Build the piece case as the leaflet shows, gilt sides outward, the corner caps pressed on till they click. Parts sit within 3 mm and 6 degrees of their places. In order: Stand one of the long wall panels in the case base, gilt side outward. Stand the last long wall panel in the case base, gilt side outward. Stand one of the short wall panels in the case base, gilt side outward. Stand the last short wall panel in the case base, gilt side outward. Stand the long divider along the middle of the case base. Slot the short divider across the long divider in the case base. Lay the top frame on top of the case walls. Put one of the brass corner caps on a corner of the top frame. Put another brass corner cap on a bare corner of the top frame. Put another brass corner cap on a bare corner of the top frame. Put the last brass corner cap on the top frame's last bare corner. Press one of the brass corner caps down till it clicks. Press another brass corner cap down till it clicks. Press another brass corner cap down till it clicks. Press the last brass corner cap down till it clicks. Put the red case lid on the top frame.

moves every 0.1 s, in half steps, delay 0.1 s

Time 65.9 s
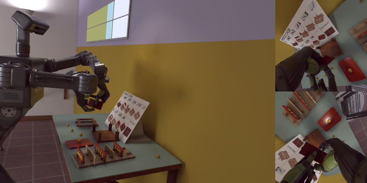C509 R439574572572534560476594476060t515509625i524584626m506584625r490542558l478541553e445531488 L447572569458591493430463439001t514462625i521446626m503446626r490459566l478461560e411505622

Rr500500504l500499503
Rr500500504l500500503
Rr500500502l500500502
Rt501499500r500500502
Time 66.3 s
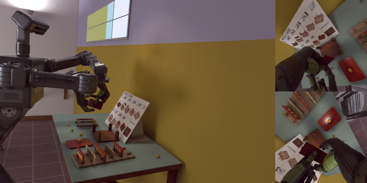C509 R439574572572534560476594476062t514508625i524586626m506586625r490541564l478540558e445531488 L447572569458590493430463439001t514462625i521446626m503446626r490459566l478461560e411505622

Rr500500502
R495496497l501500501
R491494492r500499501
R483492486r500499501l500499501
R476488478l500499501
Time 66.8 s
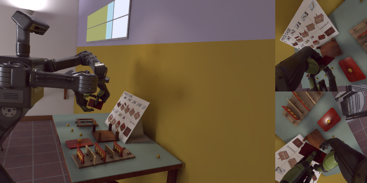C509 R438573571572534560476594476063t515508625i524586626m506586625r490541566l479540559e445530488 L447572569458590493430463439001t514462625i521446626m503446626r490459566l478461560e411505622

R471484475
R467484473
R468484474
R474486478
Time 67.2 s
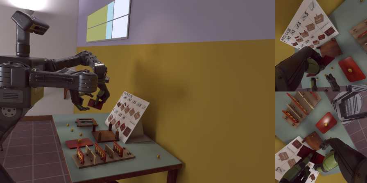C509 R432570566572534560476594476063t515508625i524586626m506586625r490540566l479539560e445529487 L447572569458590493430463439001t514462625i521446626m503446626r490459566l478461560e411505622

R482490484
R489494491
R493496495
hold
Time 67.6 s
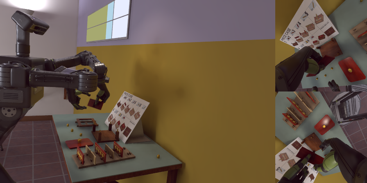C509 R429569563572534560476594476063t515508625i524586626m506586625r490540566l479539560e445528487 L447572569458591493430463439001t514462625i521446626m503446626r490459566l478461560e411505622

hold
hold
R493500495497506500500t500511500i500489500m500488500 L505502503503504497500
R486498493494512502500e497488521 L513506510506506495500
R477498491491524505500t500511500i499488500m500488500e491466542 L527516517508510491500
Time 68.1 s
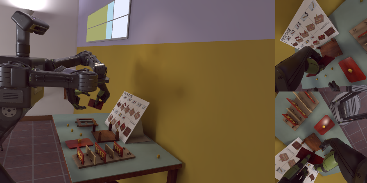C509 R428569562573534559476594476058t515510625i524583626m506583625r490540566l479539560e445528488 L447572569459591494429464439001t514462625i521446626m503446626r490459566l478461560e411506622

R470498489486534509500t500509500e484450555 L539528525510514487500
R463498487483542511500t500503500i500495500m500496500e477438560 L548540533514518483500
R462498485483548511500t500503500i500497500e473442559 L556550536516520482500
R463500484485550513500t500503499i500497499m500497499l500500499e474462550 L559556537517520480500
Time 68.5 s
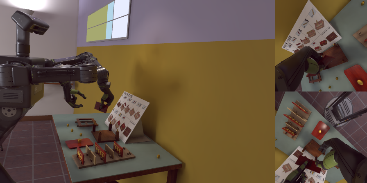C509 R422569559582543536464590474034t515522625i523571626m506571625r490540566l479539560e441518500 L456579575467594506421475445001t514462625i521446626m503446626r490459566l478461560e412508622

R465502483484548516500t500508498i500495499m500495499r500500498l500501498e480470535 L558562535517520480500
R468502480487548519500t500501500i501500500m500501500r500501500l501500500e485488526 L551560530516518482500
R471502480488548517500i500502501m500502501r500500501 L542558525514516483500
R472504479490548519500r500500501l500500501 L530550517510512487500
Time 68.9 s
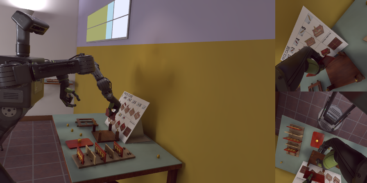C509 R415570554584555499446582481025t515527624i524567625m506567625r490540565l479539559e436511509 L469592584482596521411493455001t514462625i521446626m503446626r490459566l478461560e414514620

R473504481491550520500 L516538510505508491500
R476506481494550521500 L505524503503504495500
R479508478494548521500 L502512499
R482508476497548521500
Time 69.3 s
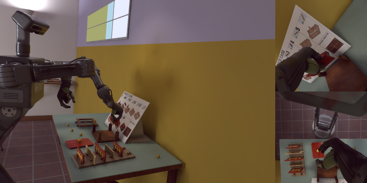C509 R409572549568565466430572499030t515525624i524570626m506570626r490540566l478539560e437516510 L474602588490596527408501461001t514462625i521446626m503446626r490459566l478461560e415520620

R486510477499548521500 L497498497
R488512479499548521500
R489512478501548520500
R494512477504548520500
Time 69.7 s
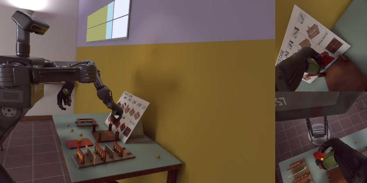C509 R405575544539573444424560525030t515525624i524570626m506570626r490540566l478539560e441521502 L475602587490596527408502461001t514462625i521446626m503446626r490459566l478461560e415521620

R496514477507548520500 L499498498
R499516477508548519500
R502516477508548519500
R508518478511548519500
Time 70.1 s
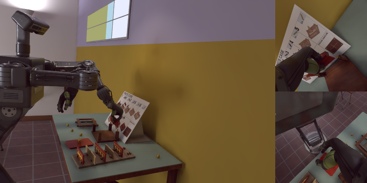C509 R403578539505579439431547555030t515525624i524570626m506570626r490540566l478539560e445528487 L475602587490596527408502461001t514462625i521446626m503446626r490459566l478461560e415521620

R510518478513548518500e502526402
R513518478514548517500e496494404
R516520482516550516500e492466406
R518518485517550512500e484464409
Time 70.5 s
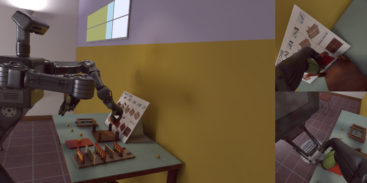C509 R404583535473583450451532581030t515525624i524570626m506570626r490540566l478539560e446532467 L475602587490596527408502461001t514462625i521446626m503446626r490459566l478461560e415521620

R521518485517550512500e479474416
R524518488519548510500e476478421
R525520489520548509500e473484427
R525518489521548506500e470490429
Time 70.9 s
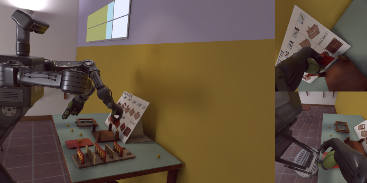C509 R408587533451584476483517597030t515525624i524570626m506570626r490540566l478539560e441525448 L475602587490596527408502461001t514462625i521446626m503446626r490459566l478461560e416520620

R526514491521548503500e469488438
R526516494521548503500e472486451
R527516498523548502500e475490461
R528514500523548499500e480486470
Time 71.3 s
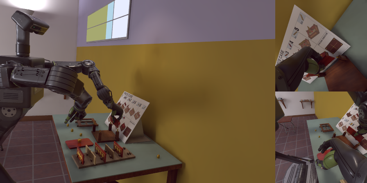C509 R413592532444583509519501598030t515525624i524570626m506570626r490540566l478539560e434522435 L475602587490596527408502461001t514462625i521446626m503446626r490459566l478461560e415521620

R528514500522548498500
R530514501520550496500
R529514504520550493500e499508498
R529512507521550491500e497538490
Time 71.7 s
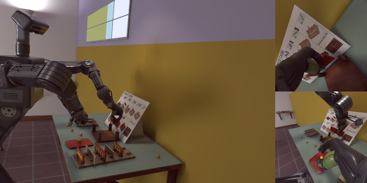C509 R421595533455579542553486583030t515525624i524570626m506570626r490540566l478539560e431519430 L475602587490596527408502461001t514462625i521446626m503446626r490459566l478461560e415521620

R531514506519550489500e494562487
R532512507519548489500e493574488
R530510508518548487500e491586495
R530510511517550486500e491596505
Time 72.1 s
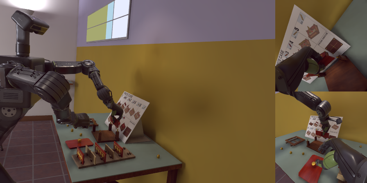C509 R429598536481573566578470555030t515525624i524570626m506570626r490540566l478539560e430531428 L475602587490596527408502461001t514462625i521446626m503446626r490459566l478461560e415521620

R532510513516550484500e490602516
R526510512511544485500e492592525
R523506512510538487500
R516504510509528489500
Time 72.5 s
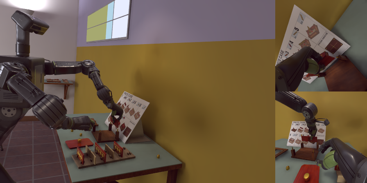C509 R437600538514566574588457522030t515525624i524570626m506570626r490540566l478539560e428551430 L475602587490596527408502461001t514462625i521446626m503446626r490459566l478461560e416521620

R508502506505518493500
R503498503502510496500
hold
hold
